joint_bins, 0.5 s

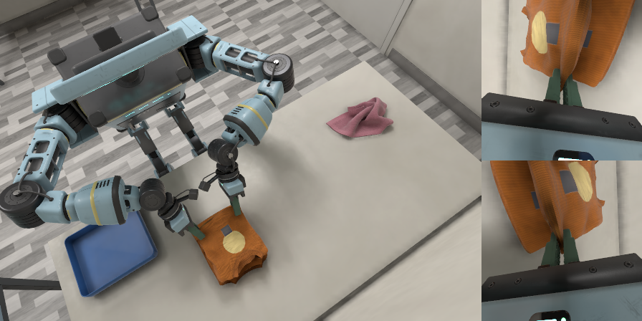R joints 140 29 -108 104 -114 56 -8, 623 -67 115, 59 22 -78, 80 -1 60, 8. L joints 134 31 -100 105 63 -61 -11, 622 69 117, 60 -22 -77, -79 1 -62, 7. Torso joints 305. Base. Camera 866 4 999, -39 18 -90, 53 84 -7

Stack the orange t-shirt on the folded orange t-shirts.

127 129 127 131 124 128 131 11 127 129 127 131 125 127 131 11 128 128 128 128
